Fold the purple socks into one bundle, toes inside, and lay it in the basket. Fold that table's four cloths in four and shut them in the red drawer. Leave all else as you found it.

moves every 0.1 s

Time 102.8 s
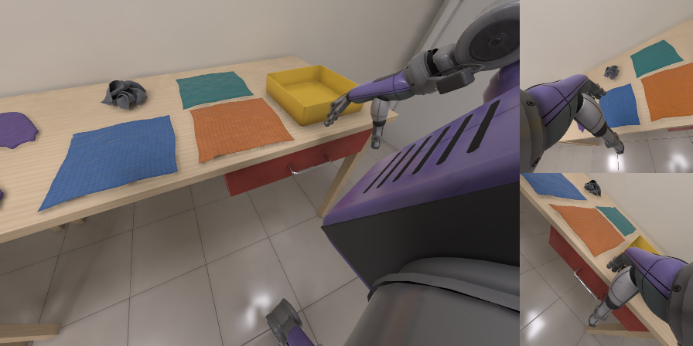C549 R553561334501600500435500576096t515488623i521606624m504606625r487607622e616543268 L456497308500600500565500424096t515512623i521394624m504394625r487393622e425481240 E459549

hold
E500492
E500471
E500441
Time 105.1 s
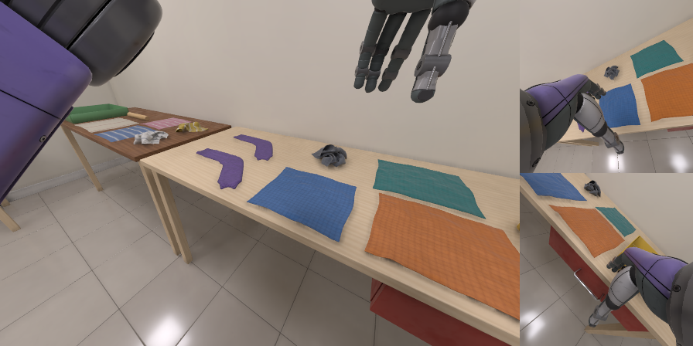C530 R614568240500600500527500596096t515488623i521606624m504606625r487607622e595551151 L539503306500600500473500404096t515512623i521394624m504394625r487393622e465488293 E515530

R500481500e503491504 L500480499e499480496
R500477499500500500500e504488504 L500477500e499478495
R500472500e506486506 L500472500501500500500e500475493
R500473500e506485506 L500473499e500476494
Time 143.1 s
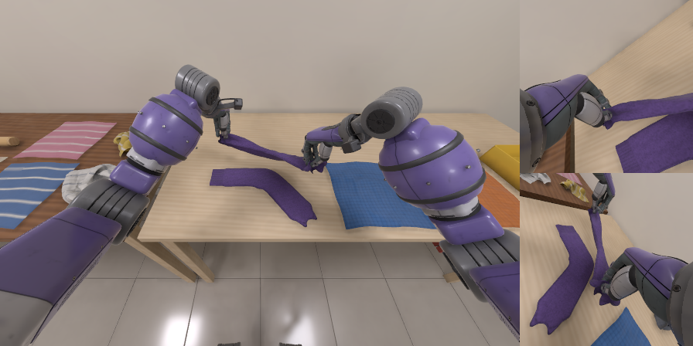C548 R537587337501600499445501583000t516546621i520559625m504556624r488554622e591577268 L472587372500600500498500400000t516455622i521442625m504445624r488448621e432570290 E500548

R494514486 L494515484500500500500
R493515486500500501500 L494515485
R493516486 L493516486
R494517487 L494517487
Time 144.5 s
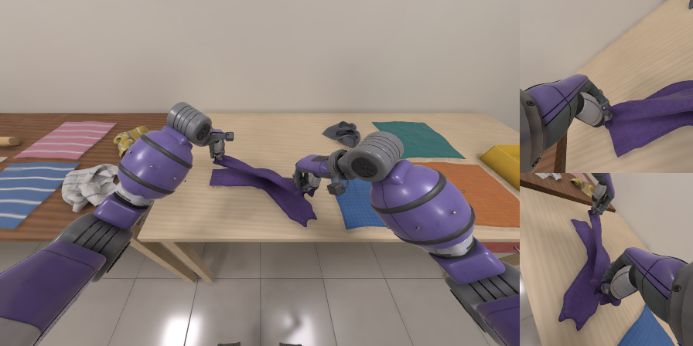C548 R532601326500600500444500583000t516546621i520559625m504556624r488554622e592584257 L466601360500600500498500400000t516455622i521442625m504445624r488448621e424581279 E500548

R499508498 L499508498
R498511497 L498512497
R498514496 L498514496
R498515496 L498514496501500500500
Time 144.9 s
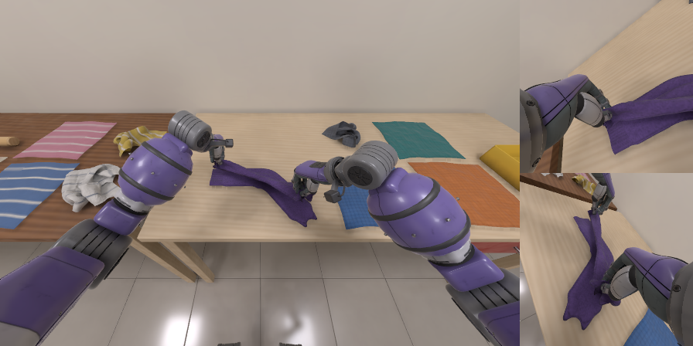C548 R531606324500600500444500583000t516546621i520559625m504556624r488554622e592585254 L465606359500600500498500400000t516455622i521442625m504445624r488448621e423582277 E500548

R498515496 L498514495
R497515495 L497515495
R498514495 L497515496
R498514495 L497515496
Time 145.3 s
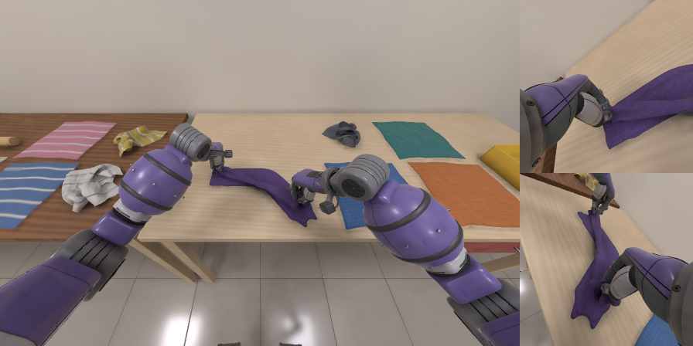C548 R530612322500600500444500583000t516546621i520559625m504556624r488554622e592587251 L464612357500600500498500400000t516455622i521442625m504445624r488448621e422585273 E500548

R498512496 L498513496
R498509497 L498510497
R499505499 L499506498
R500503499
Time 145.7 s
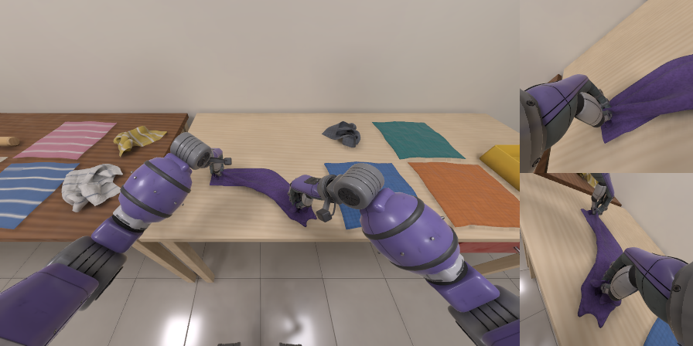C548 R529616321500600500444500583000t516546621i520559625m504556624r488554622e592589249 L464617356500600500498500400000t516455622i521442625m504445624r488448621e421587271 E500548

hold
R500500500 L500500500
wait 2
Lt503476488m500507497
Rt502515493i500486495m500496498r500501500 Lt502483492i499515494m500505498r499499500
Rt500499500i501495499m500501500r500505500 Lt500499499i500506498m500499500r499495500
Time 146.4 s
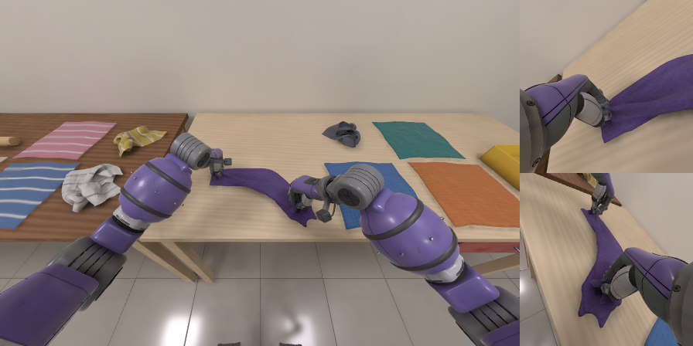C548 R529616321500600500444500583000t516545621i520559625m504556624r488555622e591589249 L464617356500600500498500400000t516455622i520441625m504445624r487447621e421587271 E500548

Rt500488503i501501500m500505501r500507500 Lt500511502i500498500m500494501r500492500
Rt499486503i500503500m500505501 Lt499513502i501497500m500494501r500492500
Rt499487503i500504501m500504501 Lt500513502i500496500m500495501
Rt500495501i500502501 Lt500506501m500498500
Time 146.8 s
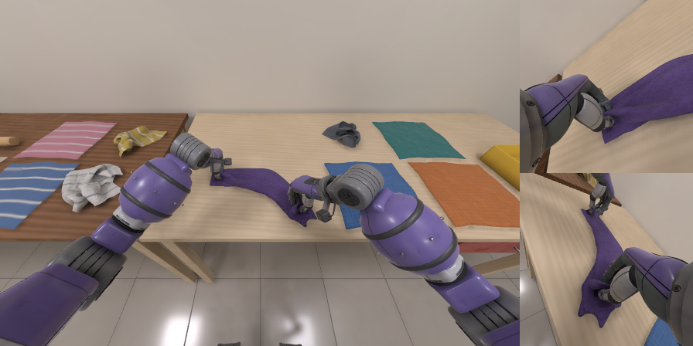C548 R529616321500600500444500583014t515532624i521561625m504561625r488561622e592589249 L464617356500600500498500400013t515467624i521439625m504439625r487439621e421587271 E500548

Lt500501500
Rt500499500i500502500m500502500r500503500 Lt500502500i500497500m500497500r500496500
Rt500497500i500503500m500503500r500504500 Li500497500
Rm500503500
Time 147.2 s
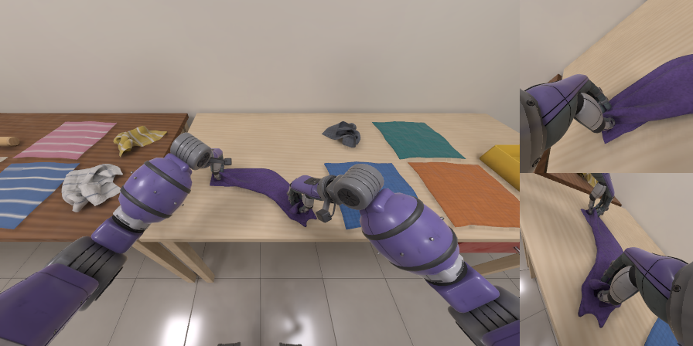C548 R529616321500600500444500583018t515530625i521564626m504563625r488564622e592589249 L464617356500600500498500400019t515470624i521436625m504436625r487435621e421587271 E500548

hold
Rt500499500i500502500m500502500r500502500 Lt500503500i500497500m500497500r500497500
Rt500497500i500504500m500504500r500504500 Lt500504500i500496500m500496500r500496500
hold
hold
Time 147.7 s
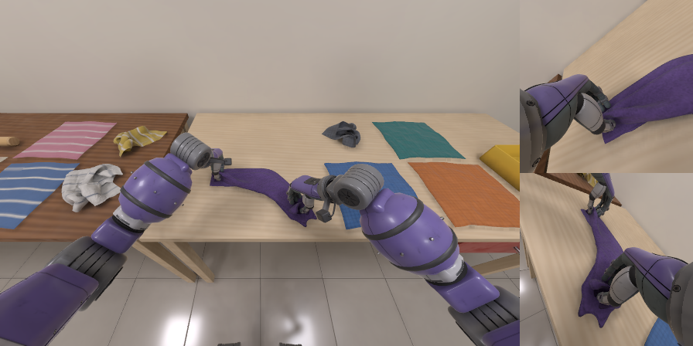C548 R529616321500600500444500583026t515527625i521567626m504568625r488568622e592589249 L464617356500600500498500400026t515474624i521432625m504432625r487432621e421587271 E500548

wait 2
Rt500498500i500501500m500501500r500501500 Lt500503500i500497500m500497500r500497500
Rt500496500i500503500m500503500r500503500 Lt500504500
Rm500503500r500503500 Li500497500
Lm500499500
hold
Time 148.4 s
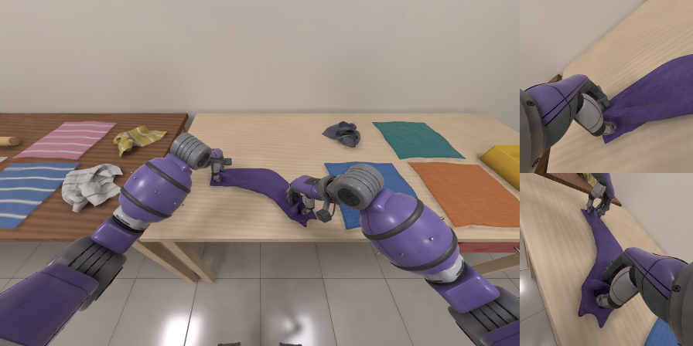C548 R529616321500600500444500583035t515522625i521572626m504572625r488572622e592589249 L464617356500600500498500400035t515478624i521428625m504428625r487428621e421587271 E500548

hold
Rt500498500i500502500m500501500r500502500 Lt500503500i500497500m500497500r500497500
Rt500496500i500504500m500504500r500504500 Lt500504500m500496500r500496500
Li500497500
hold
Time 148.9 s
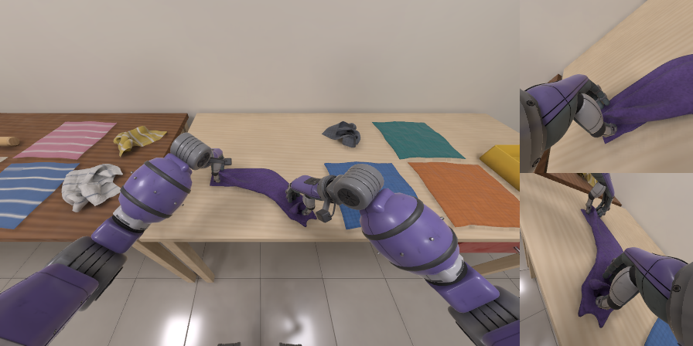C548 R529616321500600500444500583043t514518625i521576626m504576625r488576622e592589249 L464617356500600500498500400043t515482624i521424625m504424626r487424621e421587271 E500548

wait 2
Rt501498500i500502500m500501500r500501500 Lt500503500i500498500m500498500r500497500
Rt501496500i500504500m500504500r500504500 Lt500504500i500497500m500496500r500496500
Rm500503500 Li500497500m500497500
Rt500498500
hold
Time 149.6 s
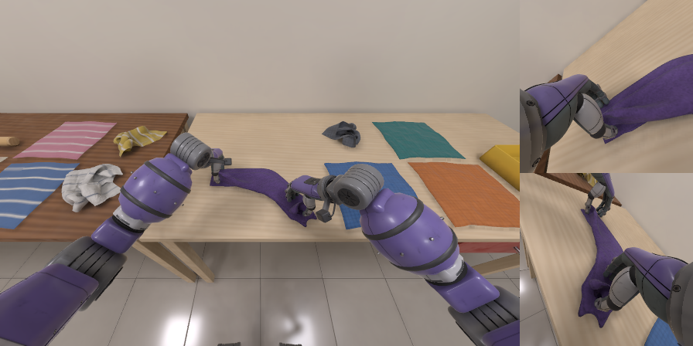C548 R529616321500600500444500583050t515514625i521579626m504579625r488580622e592589249 L464617356500600500498500400050t514486624i521421625m504421626r487420621e421587271 E500548

hold
R500499500 L500499500
R500494500 L500494500
R500488500 L500488500e496494504
R500484500 L500485500
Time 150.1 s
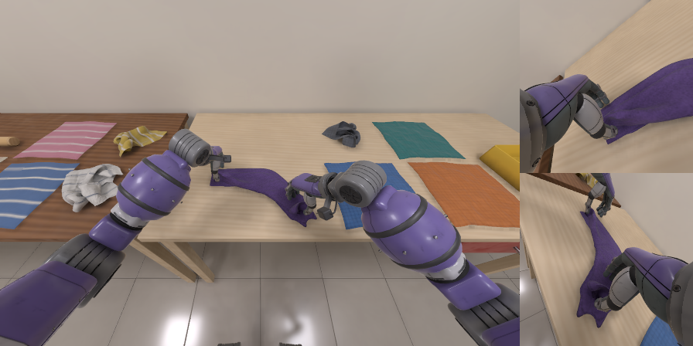C548 R529613321500600500444500583050t515514625i521579626m504579625r488580622e592588250 L464613356500600501498501400050t514486624i521421625m504421626r487420621e421586272 E500548

R500484500 L500484500
R500484500 L500484500
R500486500 L500486500
R500491500 L500491500
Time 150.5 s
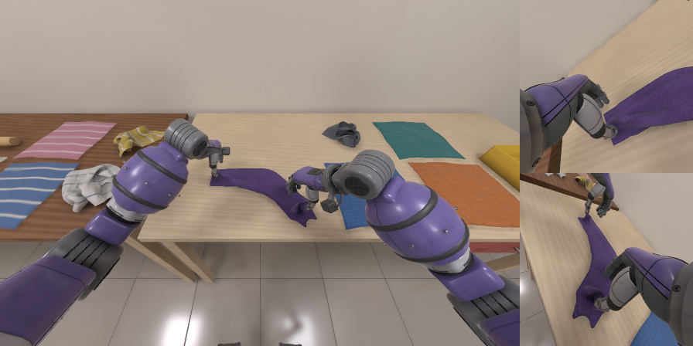C548 R529607321500600500444500583050t515514625i521579626m504579625r488580622e592587252 L464607356500600501498501400050t514486624i521421625m504421626r487420621e420584274 E500548

hold
hold
hold
R500502500t500497500i500502500m500503500r500502500
R500505500t500498500m500502500
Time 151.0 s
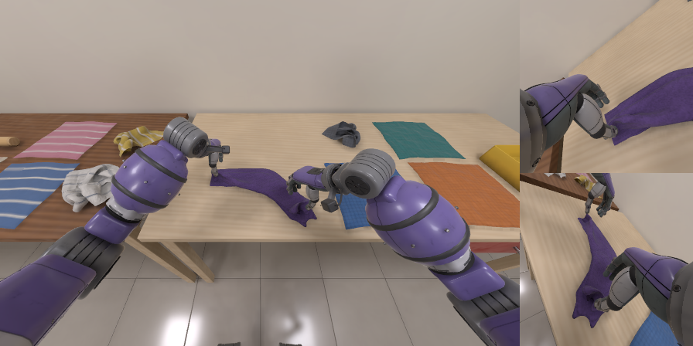C548 R529607321500600500444500583052t515513625i521580626m504581625r488581622e592586253 L464607356500600500498500400050t514486624i521421625m504421626r487420621e420583274 E500548

R500509500t500494500i500505500m500506500r500505500
R500511500500500499500
R500512501
R501512501
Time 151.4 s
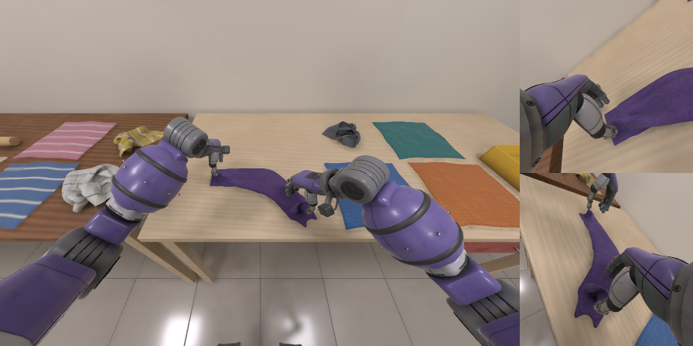C548 R529611321501600500444500583061t515509625i521584626m504585625r488585622e592587251 L464607356500600500498500400050t514486624i521421625m504421626r487420621e420584274 E500548

R501512500
R500511500
R500509500
R500507500
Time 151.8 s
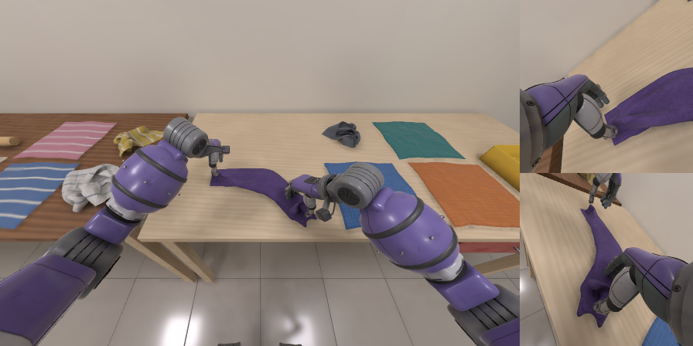C548 R529616321501600500444500583062t515508625i521585626m504586625r488585622e592588249 L464607356500600500498500400050t514486624i521421625m504421626r487420621e420583274 E500548

hold
hold
hold
R499501500
R499503500
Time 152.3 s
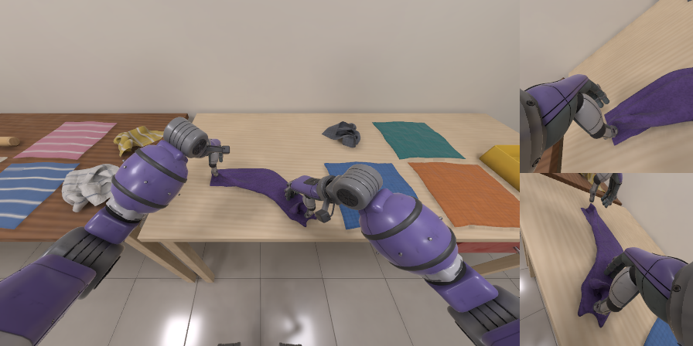C548 R529617321501600500444500583062t515508625i521585626m504586625r488585622e591589249 L464607356500600500498500400050t514486624i521421625m504421626r487420621e420584274 E500548

R500504500
R500504500
R500504500
R500504500
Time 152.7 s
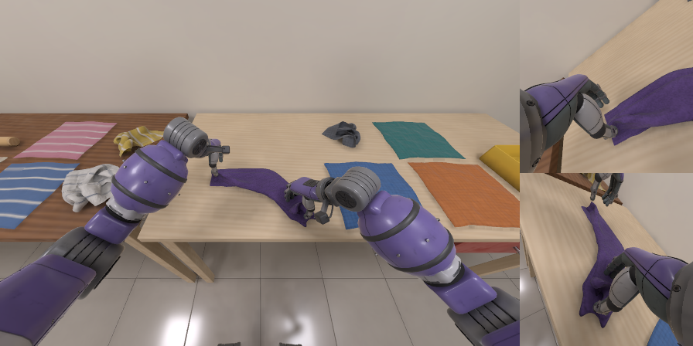C548 R529619321500600500444500583062t515508625i521585626m504585625r488585622e591589248 L464607356500600500498500400050t514486624i521421625m504421626r487420621e420584274 E500548

R501504500
R501504500i500501500
R500504500
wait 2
R501504500
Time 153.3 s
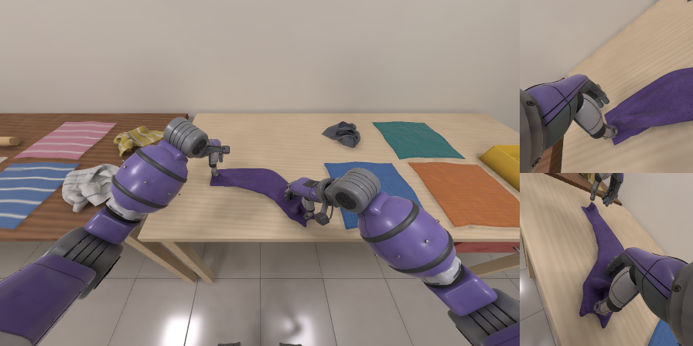C548 R529619321500600501444499583062t515508625i521584626m504585625r488585622e591589248 L464607356500600500498500400050t514486624i521421625m504421626r487420621e420584274 E500548

Ri500502500m501500501
Ri500502499
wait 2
Rt500502499i500499500m500499500r500498500
R500504500t500505500i500496501r500494500
Rt501515499i500490500m500495500r500493500
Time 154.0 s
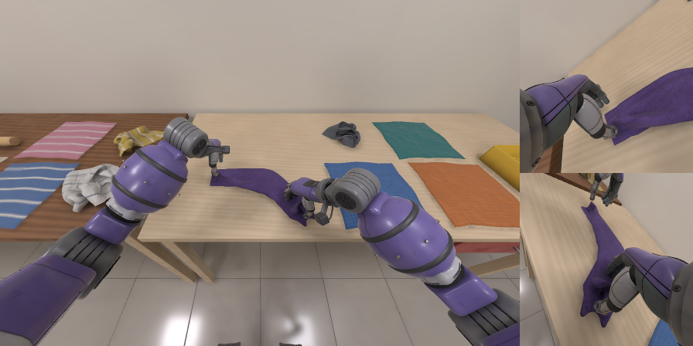C548 R529619322500600501444499583058t515511624i521584625m504584625r488582622e591589248 L464607356500600500498500400050t514486624i521421625m504421626r487420621e420584274 E500548

R499504501t501525497i499484499m500491500r500494500
Rt502530493i499480497m500488498r500495500
R500504500t501520495i500483498m500489499r500493500
R500504501t500507498i500491499m500492500r500492500
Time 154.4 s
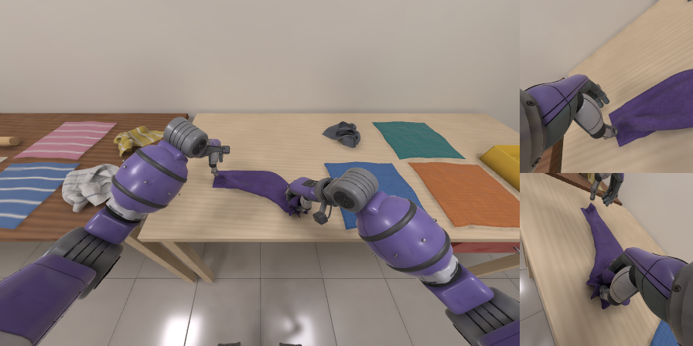C548 R529619322500600501444499583012t517541619i521564623m504571623r488573622e591590248 L464607356500600500498500400050t514486624i521421625m504421626r487420621e420584274 E500548

Rt499495502i500499500m500498501r500496500
R500503501t499486504i500506501m500502501r500501500
Rt499481504i500511502m500505501r500504500
R500503501t499487503i500509502m500503502r500502500
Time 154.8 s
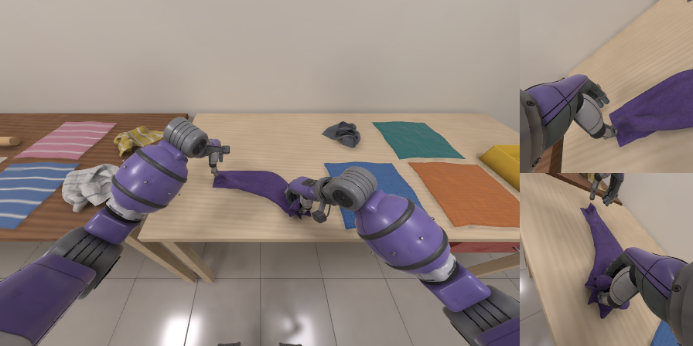C548 R528619323500600501444500583029t516525623i521567624m504571624r488573622e590590249 L464607356500600501498501400050t514486624i521421625m504421626r487420621e420584274 E500548

Ri501508502m500503502
R499504502t500501501i501503502m500500502r500497500
Rt500505500i500501501m500501501r500494500
Rt501513498i500496500m500499500
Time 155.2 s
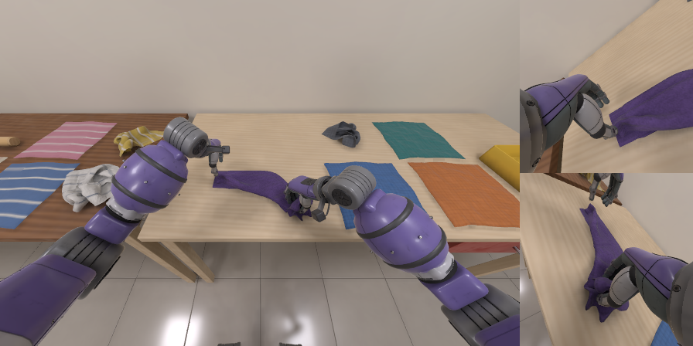C548 R528619323500600501444499583030t515524624i521568625m504569625r488570622e590590250 L464607356500600501498501400050t514486624i521421625m504421626r487420621e420584274 E500548

R499504501t502523494i500491498m500496499r500495500
R499504502t502528490i500486496m500493498
Rt502522491i499487496m500493498r500496500
R500503501i499490497m500494499r500496500
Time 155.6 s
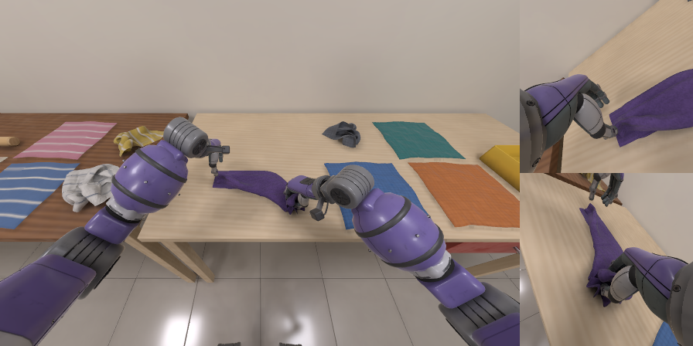C548 R527619324500600501444500583003t517544619i521561623m504563623r488564622e589590250 L464607356500600500498500400050t514486624i521421625m504421626r487420621e420584274 E500548

R500503501
R500504502t501514494i500488497m500495500r500497500
Rt502516493i500487496m500494499
R500504501t502517492i500486495r500498500
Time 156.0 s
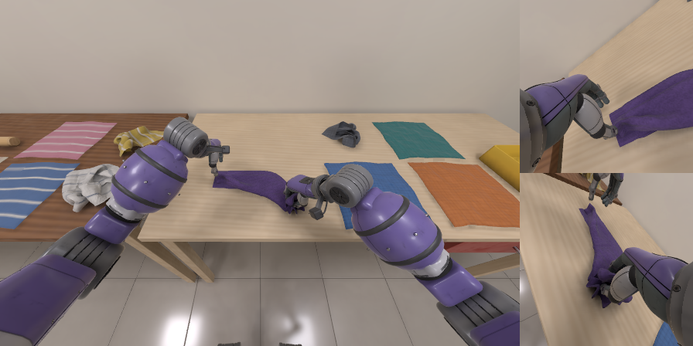C548 R527619324500600501444500583002t517544620i521560624m504561624r488561622e589590251 L464607356500600501498501400050t514486624i521421625m504421626r487420621e420584274 E500548

R499504501t502519491i499486495m500494498r500497500
R499504502i499485495m500494498
hold
R500504501m501494498
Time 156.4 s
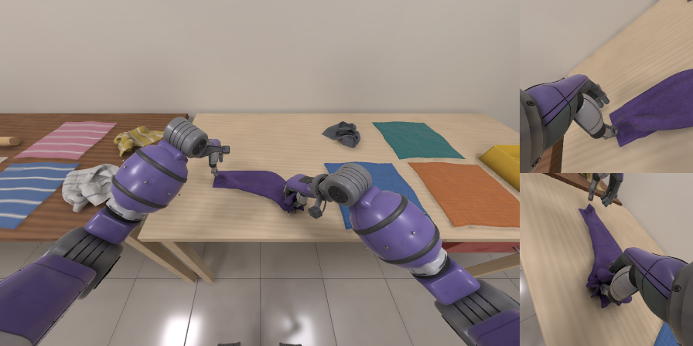C548 R527619325500600501444500583001t517544620i521559624m504560624r488558622e588590251 L464607356500600501498501400050t514486624i521421625m504421626r487420621e420584274 E500548

R500504501t502520491r500499500
R499504502m501494498
Rt502521490i499484494m500493498
Rr500499500
Ri499483494
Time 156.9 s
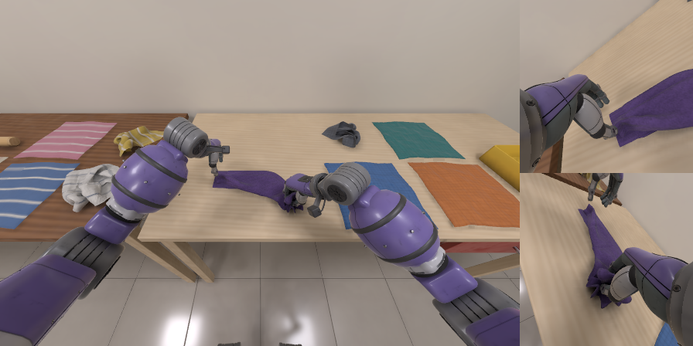C548 R526619325500600501444500583001t517543621i520559625m504559624r488556622e588590252 L464607356500600501498501400050t514486624i521421625m504421626r487420621e420584274 E500548

Rm500493497r500499500
Rt502522489r500499500
Ri500483493m501493497
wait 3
R500500500499499500500r500499500
R499496500
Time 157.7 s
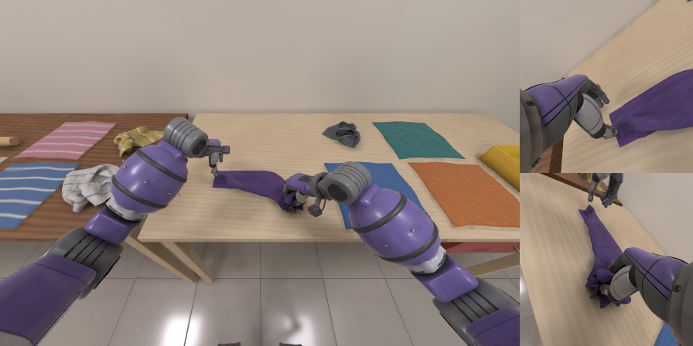C548 R526619325500600500444500583001t518543621i522559625m505559624r488555622e588590252 L464607356500600500498500400050t514486624i521421625m504421626r487420621e420584274 E500548

R499489503499498500500m500492497
R497483504499497500500
R496483505
R495484506500497500500t501523489i498482493
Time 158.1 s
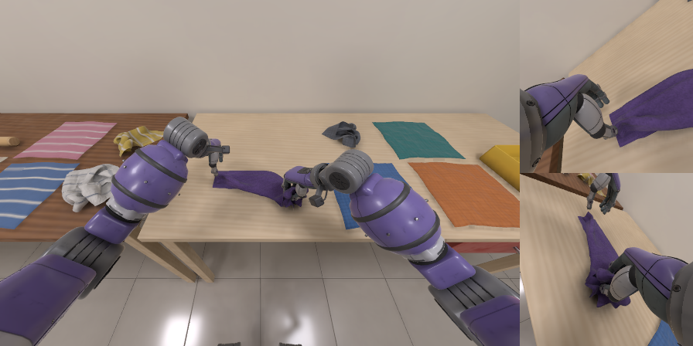C548 R525612327500600499441501581000t518543621i522559625m505558625r488555622e587588256 L464607356500600500498500400050t514486624i521421625m504421626r487420621e420583274 E500548

R495484507499496499500
R493485508498495498500
R492486509498493498500t502523488i499481492m500492496r500499500
R490486510497492498500
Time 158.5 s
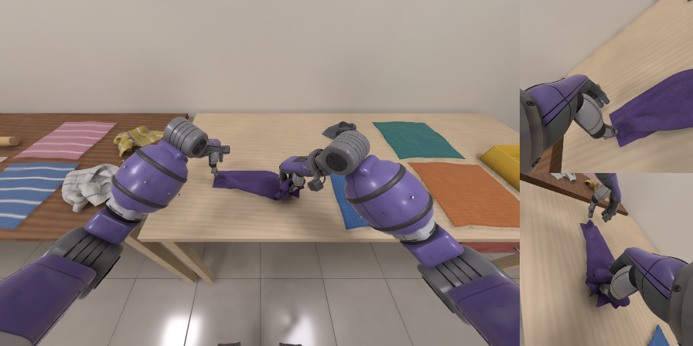C548 R522606331503600497434504575000t518544622i521560625m504558625r488554622e585585264 L464607356500600500498500400050t514486624i521421625m504421626r487420621e420583274 E500548

R489487512497492497500
R489490513497493497500
R488492513498493498500
R488495512498492498500
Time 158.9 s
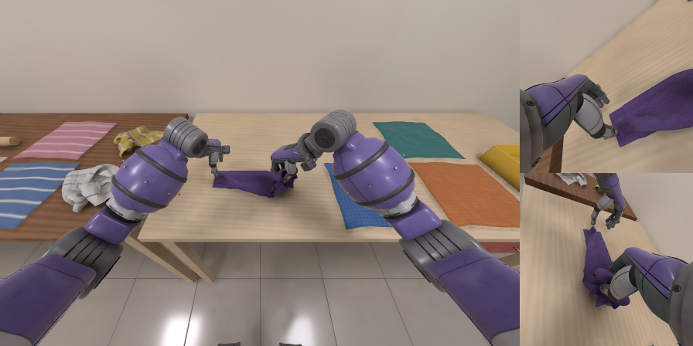C548 R517602336507599493426510567000t518544622i522560625m504558624r488554622e579581274 L464607356500600500498500400050t514486624i521421625m504421626r487420621e420583274 E500548

R487498512498492497500
R486501512498493497500
R485503512498492497500
R486504512498492497500
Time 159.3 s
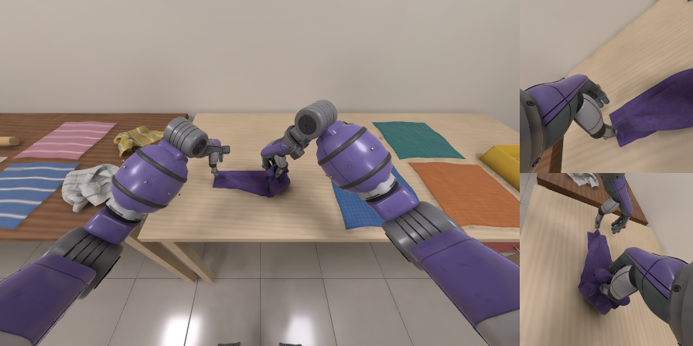C548 R512602341513599491419516557000t518544622i522560625m504558624r488554622e572577281 L464607356500600500498500400050t514486624i521421625m504421626r487420621e420583274 E500548

R486505512498492497500
R486505512499493497500
R486506511499493497500
R486507510499493497500
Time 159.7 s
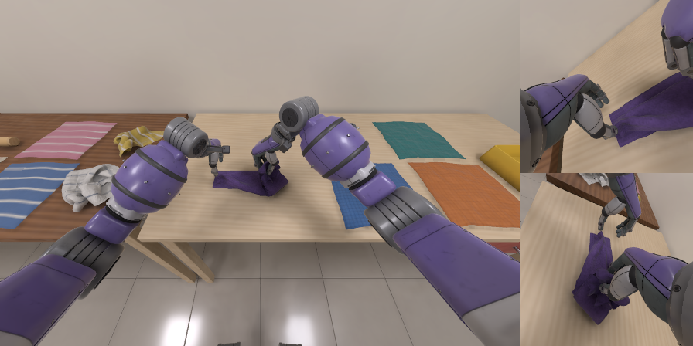C548 R507604346518598490415520548000t518544622i522560625m504558624r488554622e564573287 L464607356500600500498500400050t514486624i521421625m504421626r487420621e420584274 E500548

R487509508499493497500
R489511507499493498500
R490513507499494498500
R490515506499494498500
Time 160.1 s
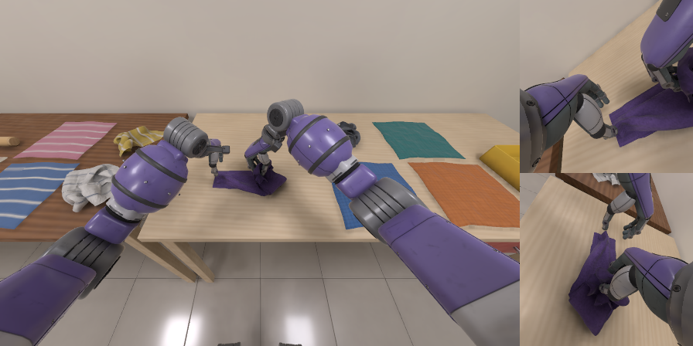C548 R501610350523597490411525538000t519544622i522560625m504557624r488554622e557571290 L464607356500600500498500400050t514486624i521421625m504421626r487420621e420584274 E500548

R492513505500495498500
R495510503500497498500
hold
hold
